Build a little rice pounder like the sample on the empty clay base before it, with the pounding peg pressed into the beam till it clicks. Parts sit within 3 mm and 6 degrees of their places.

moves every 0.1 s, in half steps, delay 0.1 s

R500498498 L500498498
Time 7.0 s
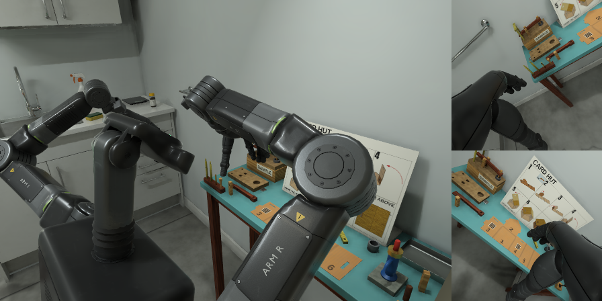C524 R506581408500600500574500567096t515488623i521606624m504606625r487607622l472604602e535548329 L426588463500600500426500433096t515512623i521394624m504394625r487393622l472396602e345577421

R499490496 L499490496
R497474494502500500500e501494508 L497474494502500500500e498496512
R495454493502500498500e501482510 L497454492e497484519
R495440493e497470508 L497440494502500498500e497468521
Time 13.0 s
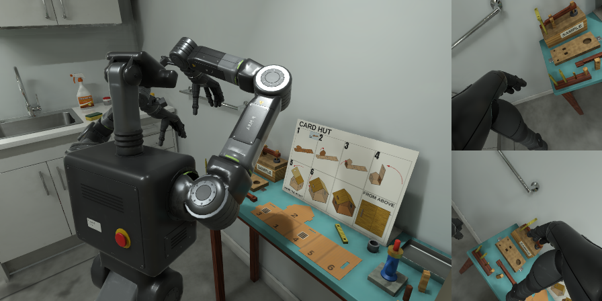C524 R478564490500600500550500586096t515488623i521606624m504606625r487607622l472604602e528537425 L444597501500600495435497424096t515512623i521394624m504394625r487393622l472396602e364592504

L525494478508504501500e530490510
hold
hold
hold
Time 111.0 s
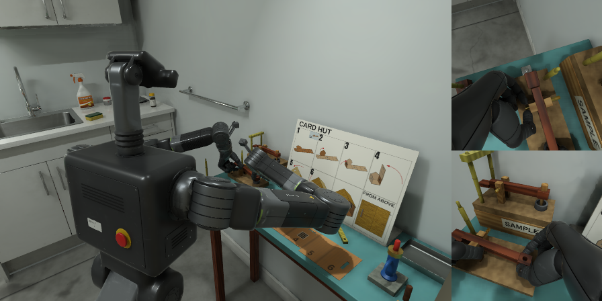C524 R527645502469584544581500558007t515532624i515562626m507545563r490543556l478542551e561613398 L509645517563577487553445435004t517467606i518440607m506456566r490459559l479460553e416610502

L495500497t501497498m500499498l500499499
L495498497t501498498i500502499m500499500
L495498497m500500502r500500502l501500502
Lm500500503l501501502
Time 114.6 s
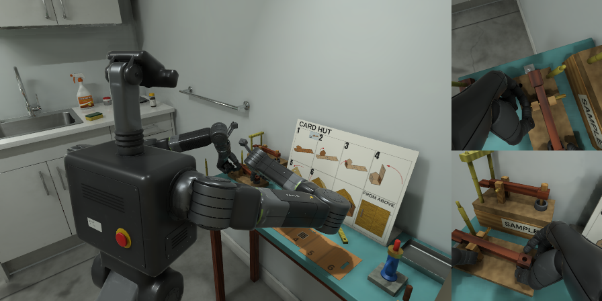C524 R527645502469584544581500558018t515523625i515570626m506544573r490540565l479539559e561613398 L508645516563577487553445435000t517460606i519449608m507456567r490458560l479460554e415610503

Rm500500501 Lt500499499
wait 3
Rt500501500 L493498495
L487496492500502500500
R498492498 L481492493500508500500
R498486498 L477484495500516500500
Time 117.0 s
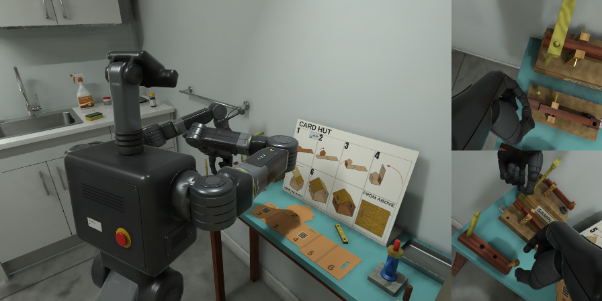C524 R488633494500600500574500567017t515524625i515570626m506544574r490540566l479539560e538588437 L505633530519579441482444419000t517460606i519449608m507457568r490458560l479460555e421596504

hold
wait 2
R501498496 L501496496
hold
hold
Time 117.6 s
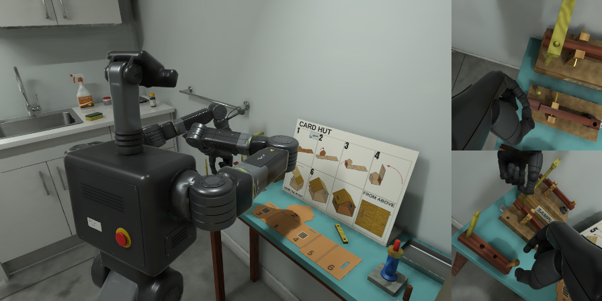C524 R488633493500600500574500567017t515524625i515570626m506544574r490540566l479539560e538588437 L505633530519579442481445419000t517461606i519449608m507457568r490458560l479460555e420596504

hold
Li500501499
Lt500501503i499497505m500500501
Lt501514513i497479516m500500502r500501501
Lt498534519i494458517m500499503r499500502l500500502
Lt498543514i496456509m500499504r499499503l501501503
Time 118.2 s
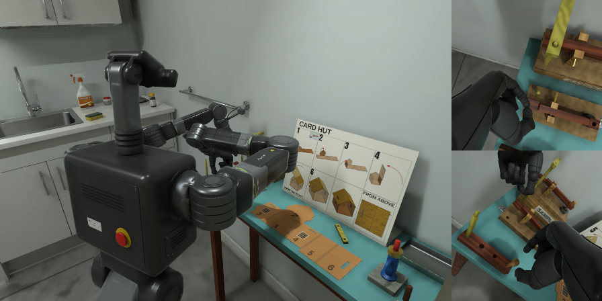C524 R489633493500600500574500567017t515524625i515570626m506544574r490540566l479539560e538589437 L505633530519579442481445419000t518465611i517442616m507457568r490459560l479460555e421596504

Lt498535504i500472500m500500505r500499503l501502503
Li502487497r500500502l500501503
Lt499508498i501495499r500500502
Lr500501501
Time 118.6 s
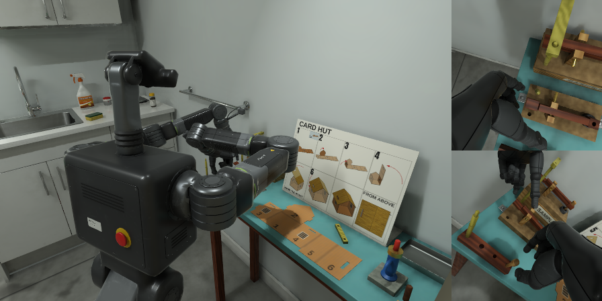C524 R489633493500600500574500567017t515524625i515570626m506544574r490540566l479539560e538589437 L505633530519579442481445419066t516509624i515400625m507456574r490458564l479461558e421596504

Lt500497501i500501500r500502502
R500502498 Lt500490501i500508501
R500508498e500494500 Lt500489501i500513501
R500518500e500486500 Lt500488500i500513500
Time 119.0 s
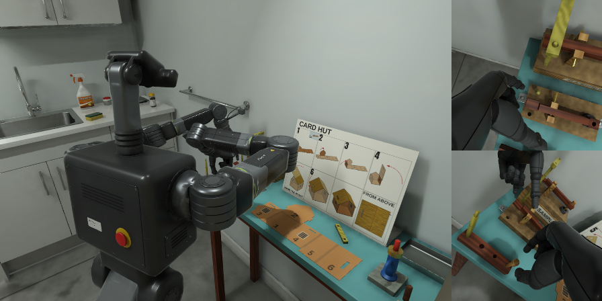C524 R489633493500600500574500567017t515524625i515570626m506544574r490540566l479539560e538589437 L505633530519579442481445419064t515507624i515400625m507456574r490460566l478461559e421596504

R500528500e500490500 Lt500489500i500511500
R500530500 Lt500495500i500505500
R498524498 Lt500495500i500503500
R498512498 Lt500496500i500505500m500500499r500500499
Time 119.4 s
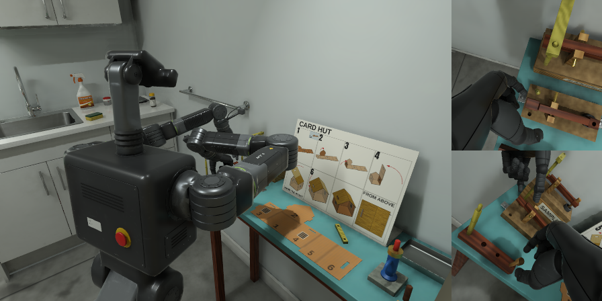C524 R489638494500600500574500567017t515524625i515570626m506544574r490540566l479539560e538587437 L505633530519579442481445419043t515494625i515415625m507456574r490460566l478461559e421596504

R500504498 Lt500499500i500501500m499500500r500499500
Lt500498500i500503500
Lt500499500i500498500
hold
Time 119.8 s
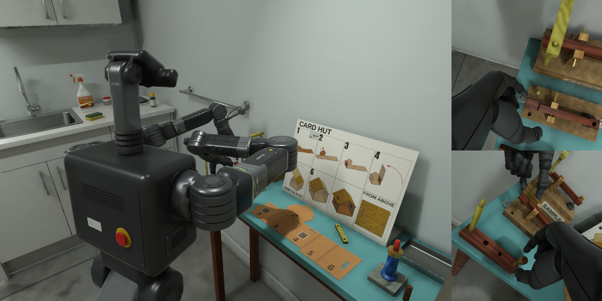C524 R489640494500600500574500567017t515524625i515570626m506544574r490540566l479539560e538589437 L505633530519579442481445419039t515490625i515417625m506456574r490459566l478461559e421596504

Rt500504500i500494500 Lt500498500i500503500
Rt500506500i500493500 Lt500496500i500505500
Rt500506500i500493500 Lt500496500i500505500
Rt500505500i500492500 Lt500496500i500505500m501500500
Rt500505500i500493500 Lt500496500i500505500
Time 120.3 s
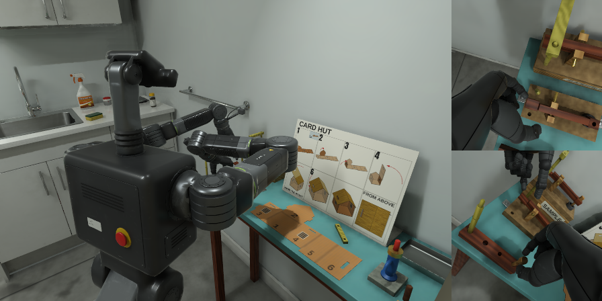C524 R489640494500600500574500567008t515530625i515563626m506544574r490540566l479539560e538589437 L505633530519579442481445419033t515487625i515421625m506456574r490459566l478461559e421596504

Rt500505499i501492499 Lt500496500i500505500
Rt500502499i501494499 Lt500496500i500505500
Rt500505498i501493497m500500499r500500499l500500499 Lt500496500i500505500
Rt501506498i501493498m500500497r500500497l501500497 Lt500496500i500505500
